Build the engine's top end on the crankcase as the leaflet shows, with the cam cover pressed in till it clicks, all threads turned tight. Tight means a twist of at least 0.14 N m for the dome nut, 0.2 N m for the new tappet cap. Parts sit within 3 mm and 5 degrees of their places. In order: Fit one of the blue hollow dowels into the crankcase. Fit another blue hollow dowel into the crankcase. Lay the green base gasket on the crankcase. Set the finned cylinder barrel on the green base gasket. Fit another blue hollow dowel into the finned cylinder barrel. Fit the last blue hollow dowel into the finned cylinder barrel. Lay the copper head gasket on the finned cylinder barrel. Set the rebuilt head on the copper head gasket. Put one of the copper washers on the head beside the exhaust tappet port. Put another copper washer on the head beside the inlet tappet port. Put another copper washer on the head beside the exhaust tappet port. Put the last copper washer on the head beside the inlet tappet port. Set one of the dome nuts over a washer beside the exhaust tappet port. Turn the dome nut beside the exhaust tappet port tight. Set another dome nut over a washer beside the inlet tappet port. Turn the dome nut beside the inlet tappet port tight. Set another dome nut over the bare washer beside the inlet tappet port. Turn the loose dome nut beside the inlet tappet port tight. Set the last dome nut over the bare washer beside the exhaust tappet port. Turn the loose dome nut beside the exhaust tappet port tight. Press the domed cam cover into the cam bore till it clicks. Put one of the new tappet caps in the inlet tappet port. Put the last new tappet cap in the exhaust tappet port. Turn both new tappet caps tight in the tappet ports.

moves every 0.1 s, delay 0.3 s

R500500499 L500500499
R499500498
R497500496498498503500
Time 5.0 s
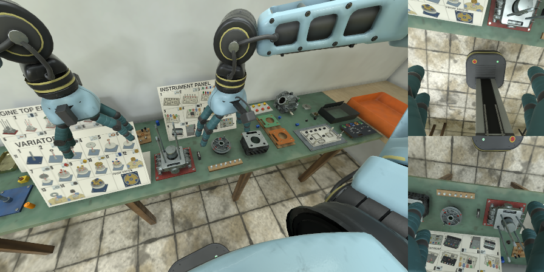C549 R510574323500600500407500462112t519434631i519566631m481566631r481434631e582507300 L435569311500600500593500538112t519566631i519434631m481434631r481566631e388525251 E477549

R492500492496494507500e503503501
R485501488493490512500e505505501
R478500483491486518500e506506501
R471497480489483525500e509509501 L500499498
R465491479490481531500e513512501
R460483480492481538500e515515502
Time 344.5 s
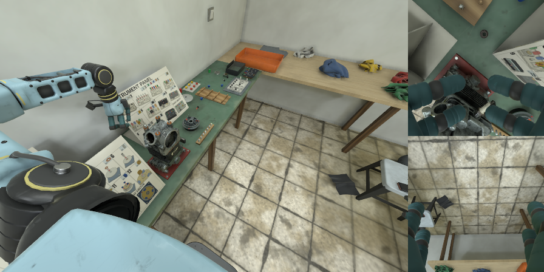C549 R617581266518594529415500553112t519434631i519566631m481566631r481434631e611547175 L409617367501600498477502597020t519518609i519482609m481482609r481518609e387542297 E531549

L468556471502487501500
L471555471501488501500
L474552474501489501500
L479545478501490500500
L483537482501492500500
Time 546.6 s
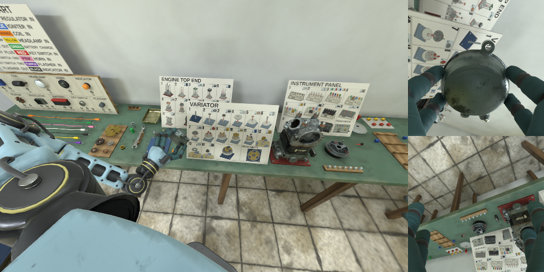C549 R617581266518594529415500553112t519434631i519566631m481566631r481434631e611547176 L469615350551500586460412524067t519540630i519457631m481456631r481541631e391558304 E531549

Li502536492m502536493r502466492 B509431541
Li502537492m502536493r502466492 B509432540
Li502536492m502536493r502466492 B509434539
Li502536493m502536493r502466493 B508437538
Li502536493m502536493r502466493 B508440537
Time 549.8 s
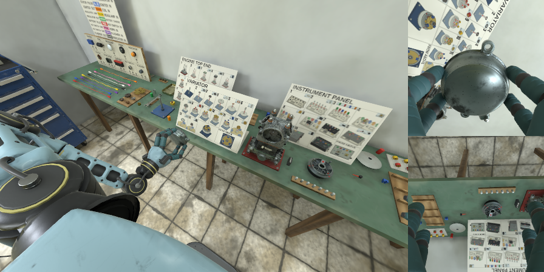C549 R617581266518594529415500553112t519434631i519566631m481566631r481434631e611547176 L469615350551500586460412524067t519540630i519457631m481456631r481541631e391558304 E531549

L530506505i503536492m503536493r503466492e525513529
L541507507i503535493m503536493r503466493e532519532
L550510509i503535493m503536493r503466493e536526530
L558511510i503535493m503536493r503466493e541531528
L562512510i503536492m503536493r503466492
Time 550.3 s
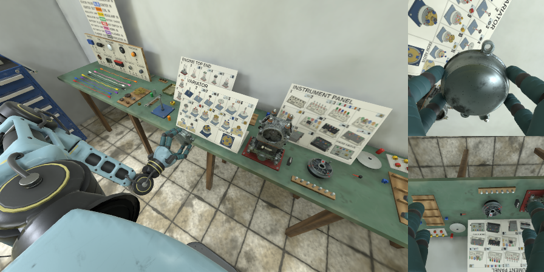C549 R617581266518594529415500553112t519434631i519566631m481566631r481434631e611547176 L475616352551499586460412523067t519540630i519457631m481456631r481541631e397560312 E531549

L562512510t499478497i503536492m503536493r503466492
L558510510499501501500i503536492m503536493r503466492
L549509508i503536492m503536493r503466492
L540507506i503535493m503535494r503466493
L529505504i503535493m503535494r503466493
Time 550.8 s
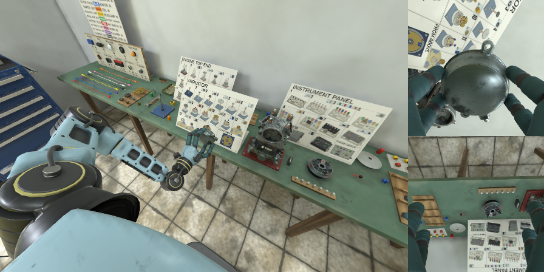C549 R617581266518594529415500553112t519434631i519566631m481566631r481434631e611547175 L500621356551499586459412523067t519540630i519457631m481456631r481541631e416573324 E531549

L519503503i503535492m503536493r503466492
L510501502i503536493m503536493r503466493
Li503536493m503536493r503466493
L500499500i503536493m503536493r503466493
Li503536493m503536493r503466493
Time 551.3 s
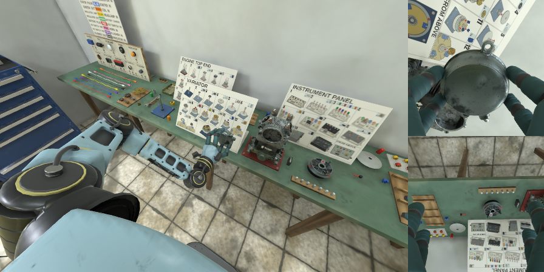C549 R617581266518594529415500553112t519434631i519566631m481566631r481434631e610548175 L518625360552500586460412524067t519540630i519457631m481456631r481541631e431579328 E531549

Li503536492m503536493r503466492
Li503536492m503536493r503466492
Li503536492m503536492r503466492
Li503536493m503536493r503466493
L498499500i503536493m503536493r503466493
Li503536492m503536493r503466492
Li503536493m503536493r503466493
Li503536493m503536493r503466493
Li503536493m503536493r503466493
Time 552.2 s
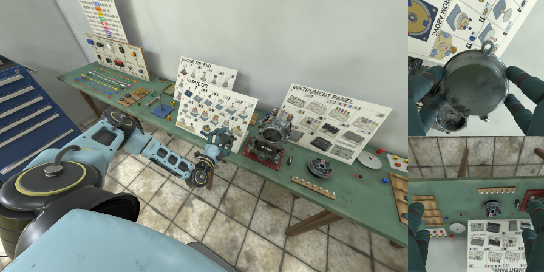C549 R617581266518594529415500553112t519434631i519566631m481566631r481434631e610548175 L519625360552500586460411524067t519540630i519457631m481456631r481541631e431579328 E531549

Li503536492m503536493r503466492
L502499498i503536492m503536493r503466492
L508498497i503536492m503536492r503466492
L518497495i503536493m503536493r503466493
L529496493i503536493m503536493r503466493
L543494489i503536493m503536493r503466493e538509502
L555492487i503536493m503536493r503466493e549511500
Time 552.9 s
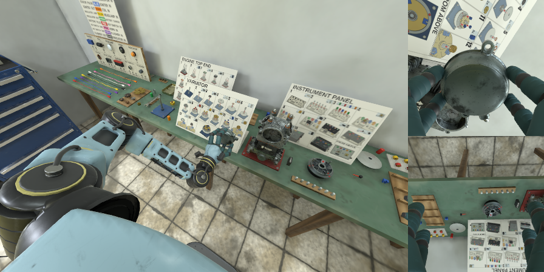C549 R617581266518594529415500553112t519434631i519566631m481566631r481434631e611548175 L521625359552500586460411524067t519540630i519457631m481456631r481541631e432579328 E531549

L563491485i503536492m503536492r503466492e556511497
L567491484500500499500i503536492m503536492r503466492e558512492
L563492485i503536493m503536493r503466493e555510488
L555493487i503536492m504535493r503466492e548507487
L542494490i504536492m504535493r503466492
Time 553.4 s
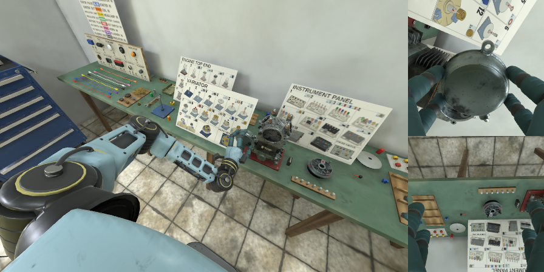C549 R617581266518594529415500553112t519434631i519566631m481566631r481434631e610548175 L543623355552500586460411524067t519540630i519457631m481456631r481541631e448584328 E531549

L529496493i504536492m504536493r504466492
L517497496i504535492m504536493r504466492
Li504535493m504535494r504466493
L501499499i504535493m504535494r504466493
Li504535493m504535494r504466493
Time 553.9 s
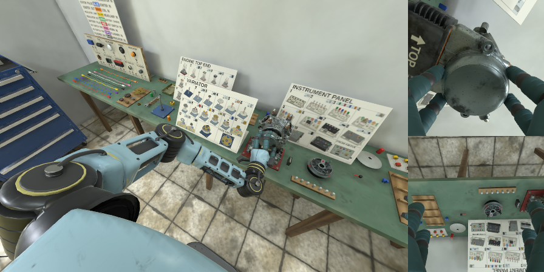C549 R617581266518594529415500553112t519434631i519566631m481566631r481434631e610548175 L563620350551499586459412524067t519540630i519457631m481456631r481541631e468587323 E531549

Li504536493m504536493r504466493
Li504536492m504536492r504466492
L499499501i504536492m504536492r504466492
L499499503499500500500i504536493m504536493r504466493
L500499505i504536492m504535493r504466492
L501499507i504536492m504535493r504466492
L502499507i504536492m504536493r504466492
L503498507i504535492m504536493r504466492
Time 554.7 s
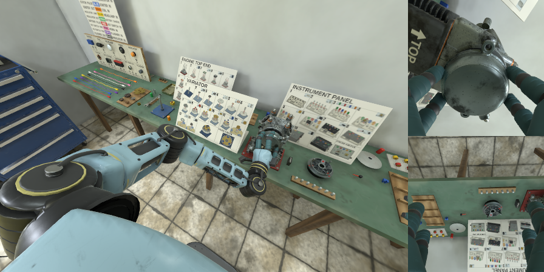C549 R617581266518594529415500553112t519434631i519566631m481566631r481434631e610548175 L565620350552500586460412524067t519540630i519457631m481456631r481541631e470587322 E531549

L502498506i504535492m504535493r504466492
L501499504i504535493m504535494r504466493
L500499502i504535493m504535494r504467493
Lt499479498i504535493m504535494r504467493
Li504535493m504536493r504466493
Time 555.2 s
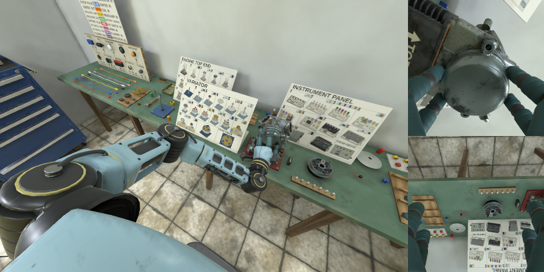C549 R617581266518594529415500553112t519434631i519566631m481566631r481434631e610548175 L566620354552500586460412525067t519540630i519457631m481456631r481541631e471587322 E531549

Li504536493m504536493r504466493
Lt499477497i504538491m504537492r504465492
Lt499476497i504539491m504539492r504464491
L500499502t499476496i504540490m504539491r504463490
Li504539491m504539492r504463491
L501499504i504538491m504539491r504463491
L503499506i504538491m504538492r504464491
L504499508t499477497i504538492m504537493r504464492
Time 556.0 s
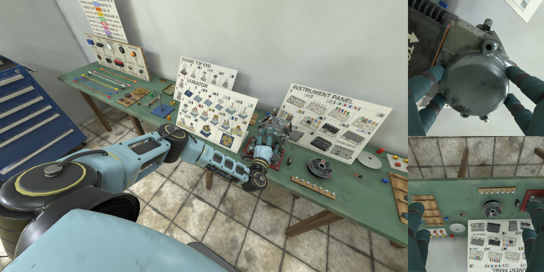C549 R617581266518594529415500553112t519434631i519566631m481566631r481434631e610548176 L567620354552500586460412525067t519540631i519457631m481456631r481541631e471587322 E531549

L505499511i504537492m504537493r504465492
L506500512t499478497i504537492m504536493r504465492
L506500513
L506499512
hold
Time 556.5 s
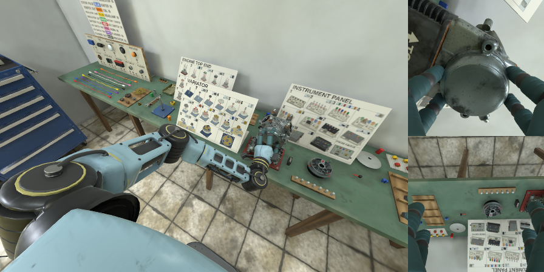C548 R617581266518594529415500553112t519434631i519566631m481566631r481434631e611547177 L568620355552500586460412525067t519540631i519457631m481456631r481541631e472587323 E531549

hold
L505499510
L504499508
L501499504t500478497i500536493r500466493
L499499500
L498499498
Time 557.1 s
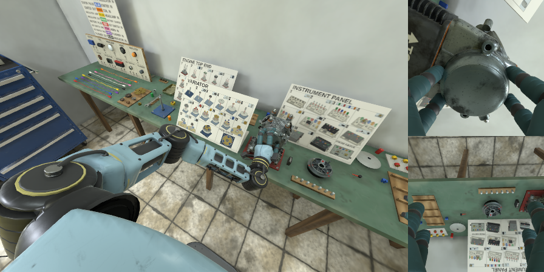C548 R617581266518594529415500553112t519434631i519566631m481566631r481434631e611547177 L568620356552500586460412525067t519540631i519457631m481456631r481541631e473587323 E531549

L497499496
L497499496
hold
Lt499477496i500537492r500464492
hold
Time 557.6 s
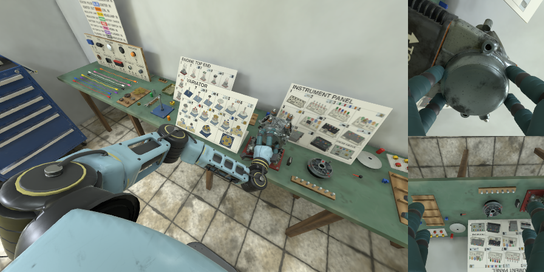C549 R617581266517594529415500553112t519434631i519566631m481566631r481434631e610547175 L566620354551500586460412525067t519540631i519457631m481456631r481541631e470587322 E531549

hold
L498499498t499483498i500529496m500528496r500473496
L499500500t500494500i500510500m500510500r500491500
Lt500501500i500499500m500499500r500501500
L499500500t500503500i500497500m500497500r500503500
Lt500505500i500495500m500495500r500505500
Lt500512500i500490500m500489500r500510500
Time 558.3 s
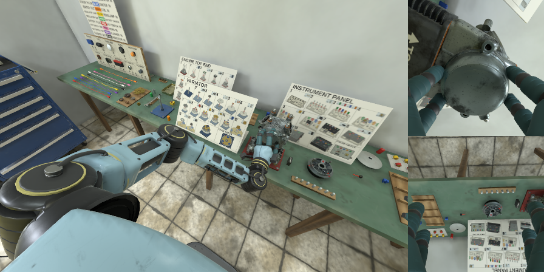C549 R617581265518594529415500553112t519434631i519566631m481566631r481434631e610548175 L567620354552500586460412525068t519541631i519456631m481456631r481542631e470587322 E531549

Lt499511500m500491500r500510500
Lt499507500i500496500m500497500r500506500
L497499497t499501500r500502500
L495499493
L491499487e497499501
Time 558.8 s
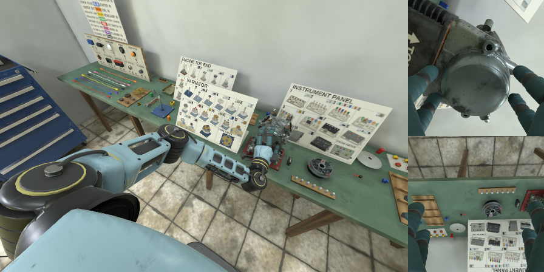C549 R617581266518594529415500553112t519434631i519566631m481566631r481434631e610548175 L567620354552500586460412525087t519551631i519448631m481447631r481550631e471587322 E531549

L488499482
L486499480
L486499479
L489499483
L492499488
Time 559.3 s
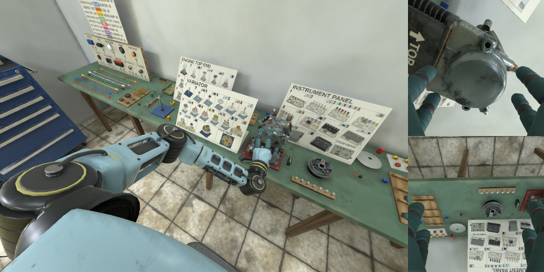C549 R617581266518594529415500553112t519434631i519566631m481566631r481434631e610548175 L564620351552501586460412525089t518553631i519447631m481448631r481553631e469587322 E531549

hold
hold
L498500499
hold
hold
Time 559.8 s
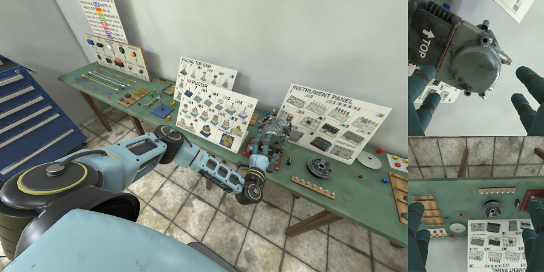C549 R617581266518594529415500553112t519434631i519566631m481566631r481434631e610548175 L560620344552501586460412525089t518553631i519447631m481448631r481553631e467589322 E531549

R501503496500503501500t500506500i500494500m500494500r500506500 L495497501498500500500
R505509492500507503500t500512500i500488500m500488500r500512500 L490494502495500499500
R512517486499512505500t500512500i500488500m500488500r500512500 L481490504490500498500
R518525480499518507500t500511500i500489500m500489500r500511500 L473487506485499497500
R526535473498525510500t500511500i500489500m500489500r500511500 L463482509480498497500e459482517
R531544466497531511500t500511500i500489500m500489500r500511500 L456477512476497496500
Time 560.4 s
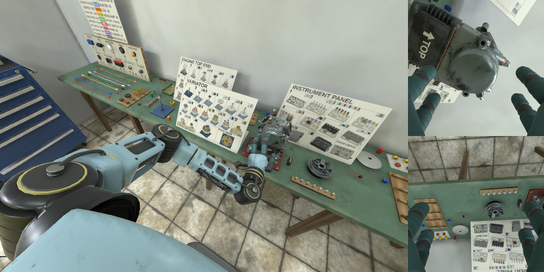C549 R619584263516595528419497559096t519444631i519557631m481557631r481443631e610553174 L557619344552505585459414530089t518553631i519447631m481448631r481553631e463587324 E531549

R535550462496535512500t500510500i500489500m500489500r500511500 L451474513473495496500
R537552459495538511500t500504500i500493500m500493500r500507500 L448473514471494496500
R538553459494539511500t500518498i500473497m500473497r500527497e487520491 L446472515470492496500
R538553459493539510500t500505500i500494500m500494500r500506500e492511494 L446472515470491497500
R538552460492538508500t500519497i500472494m500472494r500528494e496505497 L446471515470489498500
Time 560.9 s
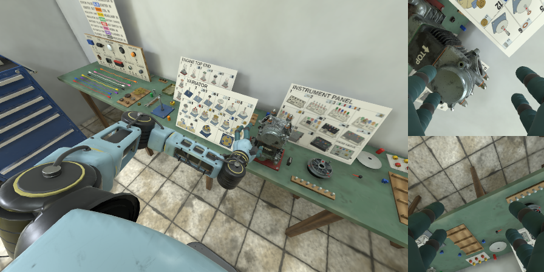C549 R631601251510597520450488586070t519458631i519544631m481544631r481456631e605570171 L541612349549530582454430554089t518553631i519447631m481448631r481553631e446580330 E531549

R537549461492537507500t500492500i500510500m500510500r500490500e499503500 L445472514471488498500
R532543465493532505500e501501503 L442471512471487499500
R526535471494527503500t500488501 L440471509471486499500
R519525479496520502500 L437470506472485500500
R513517485497514500500 L435471504473483500500
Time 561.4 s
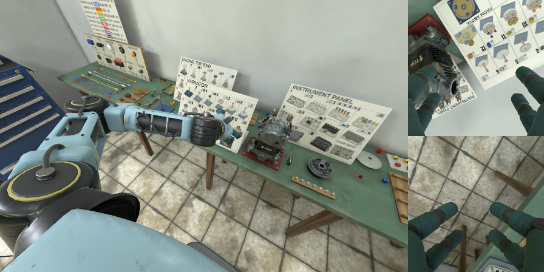C549 R648624233502600506507494600041t519469630i519526630m481526630r481474630e601576169 L517600355540563567442461571089t518553631i519448631m481448631r481553631e422566329 E531549

R507509492498507500500 L435472501475483501500
L438473499477483501500
L445476498480485502500
L454481498484488502500
L466486498488491502500
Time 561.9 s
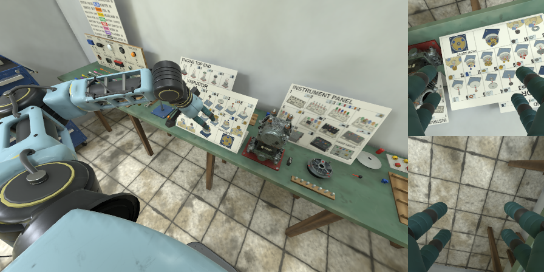C549 R656634225499600500531500595063t519460631i519539631m481539631r481461631e602577170 L489588357527586544425490565089t518553631i519448631m481448631r481553631e402554318 E531549

L477491498492493502500
L487494499
hold
R499499499 L498499499
hold
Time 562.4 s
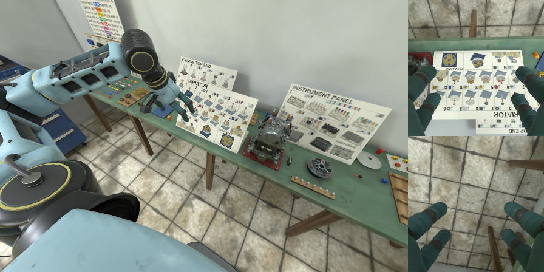C549 R656634225500600500531500595063t519460631i519540631m481540631r481460631e603576171 L473582356519594530416500554089t518553631i519448631m481448631r481553631e395549310 E531549

hold
hold
B500497501
B499493504
B499488508
B498482510
